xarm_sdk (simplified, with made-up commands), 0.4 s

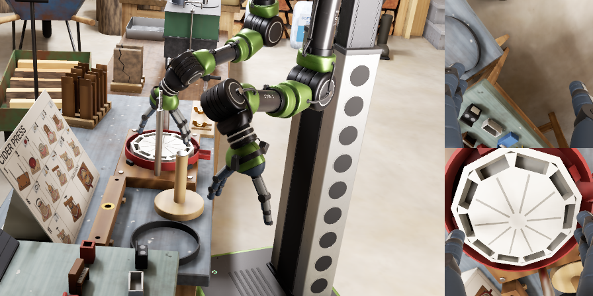R 361 -143 100, -2 2 -100, -78 62 2, 126, tips 0 -79 144, 12 78 144, -12 78 145. L 355 453 211, 0 0 -100, -50 86 0, 126, tips 0 75 145, 12 -74 147, -12 -74 147. Base. Camera 838 1478 905, -35 -83 -44, -93 35 8
right.set_servo_cartesian([360.9, -142.9, 100.5, 178.7, 0.2, -128.6])
right.set_gripper_position(850)
right.move_thumb(0.0, -78.9, 143.5)
right.move_index(11.5, 77.7, 144.5)
right.move_middle(-11.5, 77.6, 144.7)
left.set_servo_cartesian([355.4, 453.1, 210.5, -180.0, -0.3, -149.8])
left.set_gripper_position(850)
left.move_thumb(0.0, 75.2, 145.4)
left.move_index(11.5, -74.1, 146.5)
left.move_middle(-11.5, -74.1, 146.5)
base.move(0.0, 0.0, 0.0)

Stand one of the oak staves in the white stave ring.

right.set_servo_cartesian([387.6, -186.8, 116.5, 178.1, -0.9, -136.7])
right.set_gripper_position(725)
right.move_thumb(0.0, -60.4, 145.3)
right.move_index(11.5, 60.7, 146.0)
right.move_middle(-11.5, 60.1, 146.2)
left.set_servo_cartesian([355.2, 453.2, 210.5, -180.0, -0.3, -149.8])
